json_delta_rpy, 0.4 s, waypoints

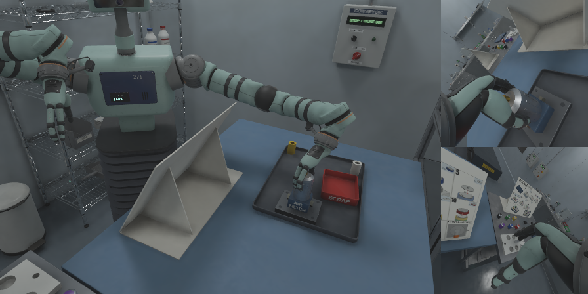R 474 -119 1133, 0 0 -100, 100 0 0, 81, tips 13 -10 103, 18 89 104, 3 89 105. L 558 499 957, 0 0 -100, -57 82 0, 46, tips 13 -10 104, 20 -69 106, 5 -69 105. Base. Camera 1164 127 1454, -85 17 -50, 19 98 2

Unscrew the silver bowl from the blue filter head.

{"right": {"position": {"x": -0.9, "y": 0.4, "z": 0.4}}, "left": {"position": {"x": -1.6, "y": 0.6, "z": -0.2}, "rotation": {"roll": 0.1, "pitch": 0.2, "yaw": 35.7}, "grip": 0.35, "thumb": {"thumb_x": 1.5, "thumb_y": -21.5, "thumb_z": -4.0}, "index": {"index_x": -1.1, "index_y": 10.8, "index_z": -2.0}, "middle": {"middle_x": 0.0, "middle_y": 11.5, "middle_z": -2.8}}}
